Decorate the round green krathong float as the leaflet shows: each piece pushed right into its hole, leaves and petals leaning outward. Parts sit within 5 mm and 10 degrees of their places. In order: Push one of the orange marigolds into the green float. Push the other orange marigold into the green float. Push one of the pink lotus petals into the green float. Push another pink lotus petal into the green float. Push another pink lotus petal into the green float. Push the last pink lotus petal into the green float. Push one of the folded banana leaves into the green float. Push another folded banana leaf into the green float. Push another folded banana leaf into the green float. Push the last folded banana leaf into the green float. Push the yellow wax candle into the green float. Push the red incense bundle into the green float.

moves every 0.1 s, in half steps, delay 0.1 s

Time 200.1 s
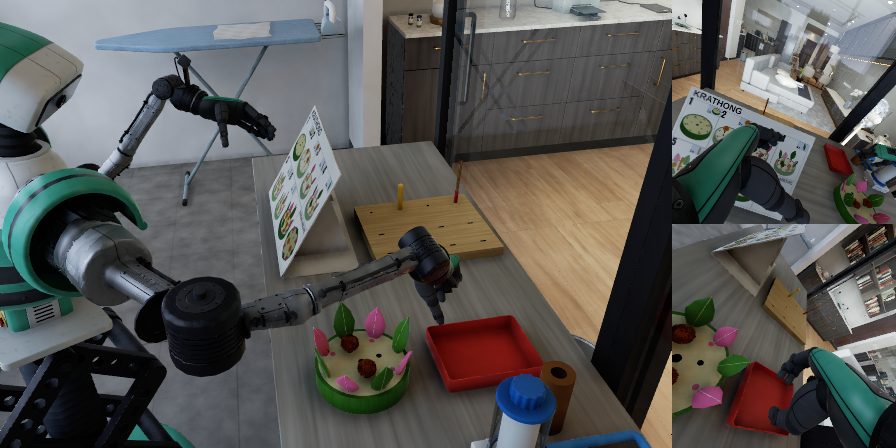C532 R540672451527596497507501600040t515519624i524574625m507574625r490540566l479539559e456621388 L448633555548551429418499443096t515512623i521394624m504394625r487393622l472396602e345670567

B505500512
B511500524
B518500537
B523500549
B527501559
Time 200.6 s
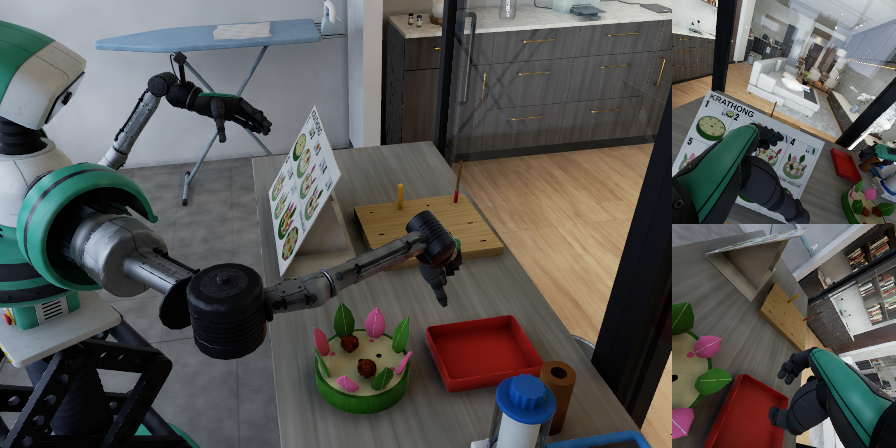C532 R545672471528596500498501600040t515519624i524574625m507574625r490540566l479539559e470621404 L444632567555551434423499436096t515512623i521394624m504394625r487393622l472396602e340670571

B530501566
B533501571
B534501574
B535501575
B534501573
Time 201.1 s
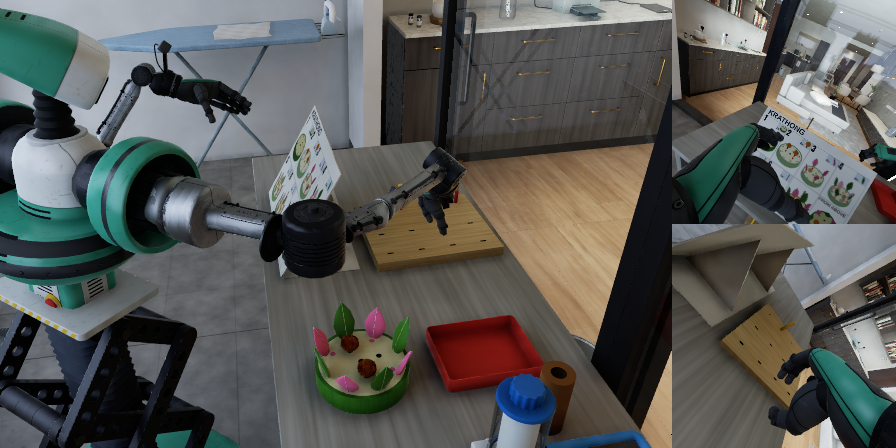C532 R550672533527596507472501596040t515519624i524574625m507574625r490540566l479539559e495621450 L428633599570551450443499418096t515512623i521394624m504394625r487393622l472396602e326670576

B532501569
B528501562
B524501553
B519500542
B514500530
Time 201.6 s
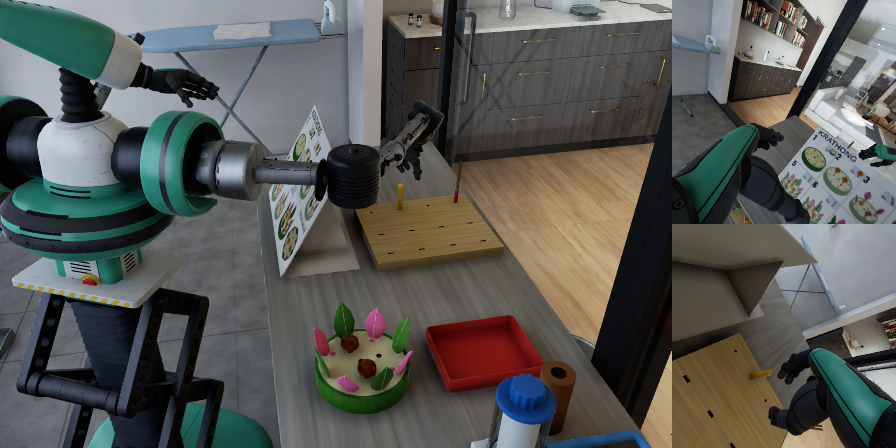C532 R540672588525596512450502587040t515519624i524574625m507574625r490540566l479539559e506621491 L406633624580551468463499407096t515512623i521394624m504394625r487393622l472396602e313670577

B508500517
hold
hold
hold
hold
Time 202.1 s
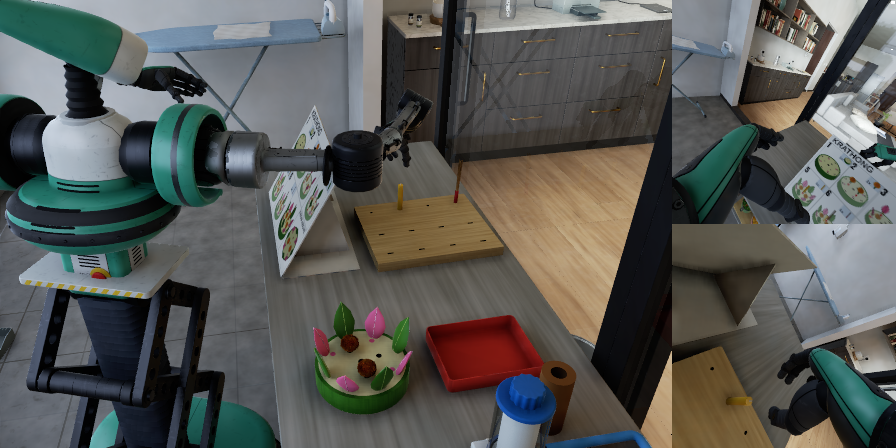C532 R537672598524596514447501585040t515519624i524574625m507574625r490540566l479539559e507621497 L401632628581551471467499406096t515512623i521394624m504394625r487393622l472396602e311670577

hold
hold
hold
hold
R506512487500502500500
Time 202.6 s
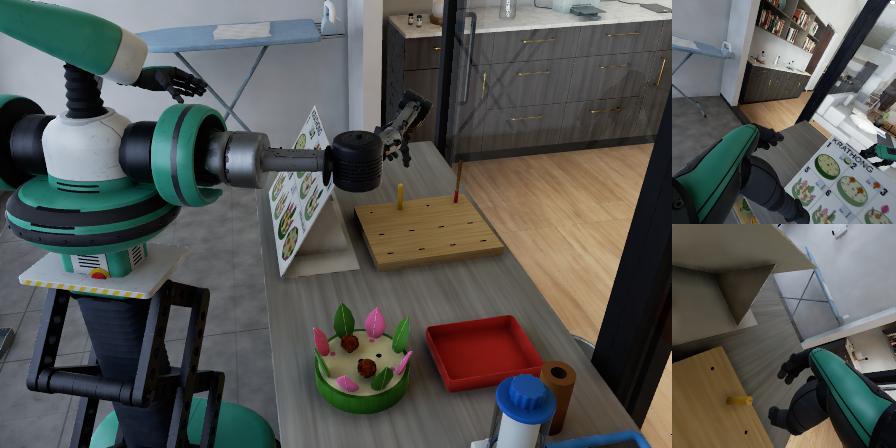C532 R537672598524596514447501585040t515519624i524574625m507574625r490540566l479539559e507621497 L401633628581551471467499406096t515512623i521394624m504394625r487393622l472396602e311670577

R510528479
R507542485
R504548493500502500500
R501532498
hold
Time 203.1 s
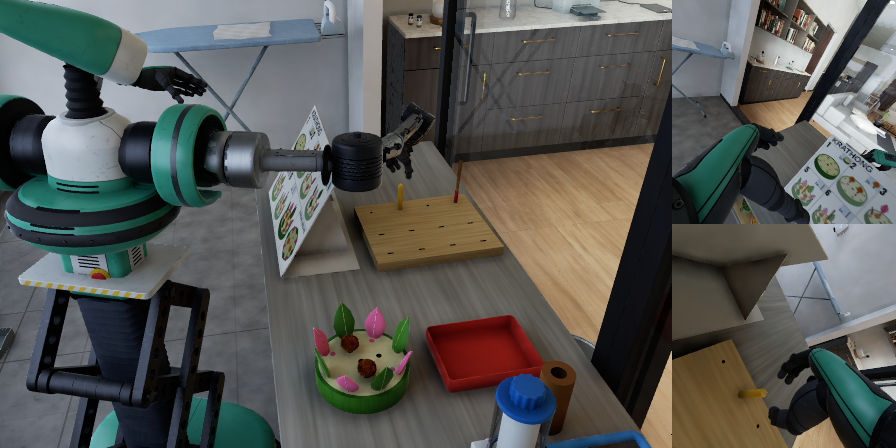C532 R539681594524596513448501585040t515519624i524574625m507574625r490540566l479539559e507620496 L401633628581551471467499406096t515512623i521394624m504394625r487393622l472396602e311670577

hold
hold
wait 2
R500498503
hold
R499498502
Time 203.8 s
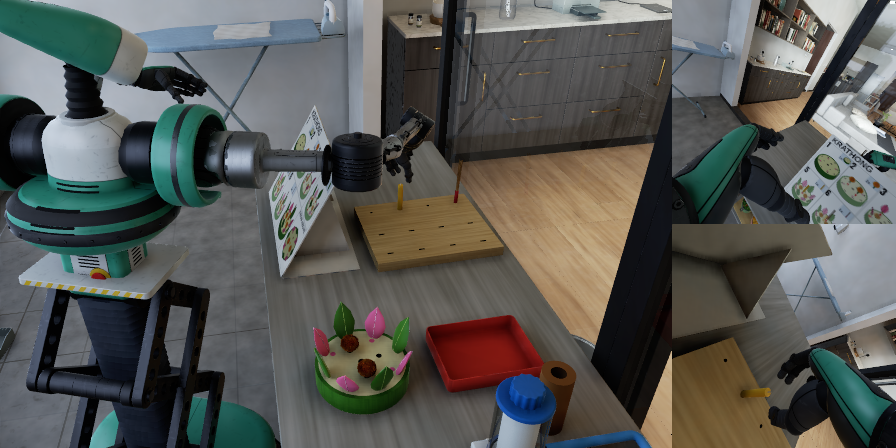C532 R539682595524596513448501586040t515519624i524574625m507574625r490540566l479539559e507621496 L401633628581551471467499406096t515512623i521394624m504394625r487393622l472396602e311670577

hold
hold
R497516500t500503500i500498500m500497500
R496534502t500505500i500495500m500495500
R497544503m500495500
R499542502t500504500i500495500m500495500
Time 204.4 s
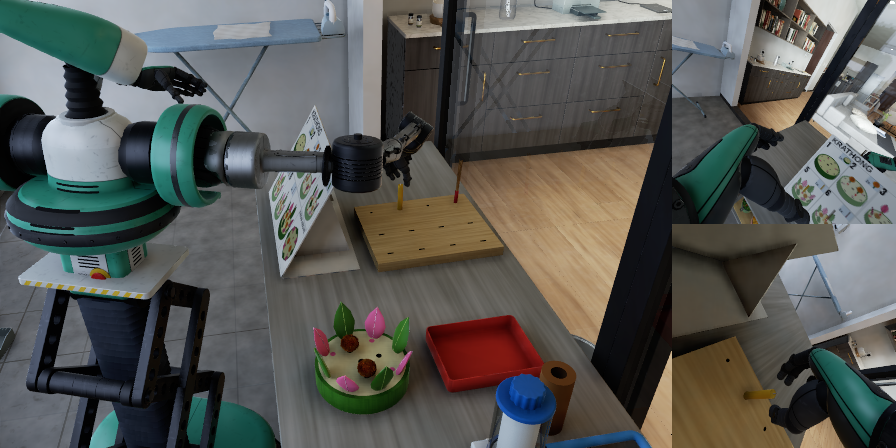C532 R538688595524596513448501586032t515523624i524570625m507570625r490540566l479539559e507622497 L401633628581551471467499406096t515512623i521394624m504394625r487393622l472396602e311670577

R498536499t500504500i500496500m500495500
R498528499t500504500i500496500m500495500
R500516500t500504500i500495500m500495500
Rt500504500i500495500m500495500
R501498498t500504500i500495500m500495500
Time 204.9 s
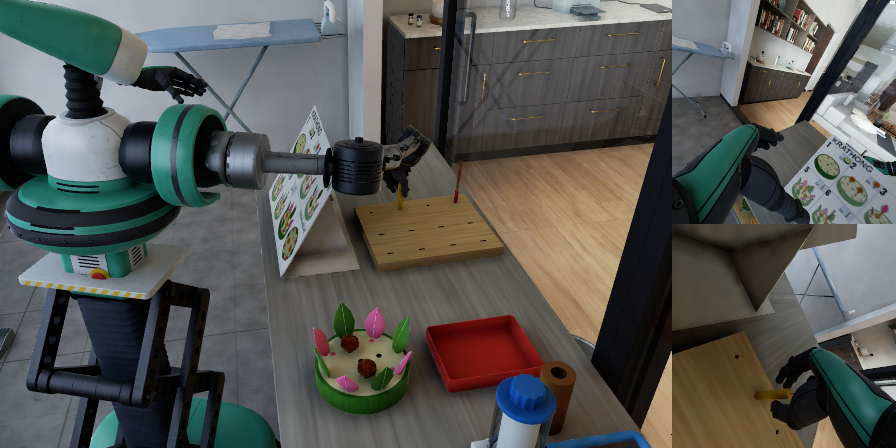C532 R538694595524596513448501585020t515528624i524564625m506563625r490540566l479539559e507624498 L401633628581551471467499406096t515512623i521394624m504394625r487393622l472396602e311670577

Rt500504500i500495500m500495500
Rt500504500i500495500m500494500
Rt500504500i500495500m500494500
Rt500505500i500495500m500494500
Rt500500499i500495500m500494500
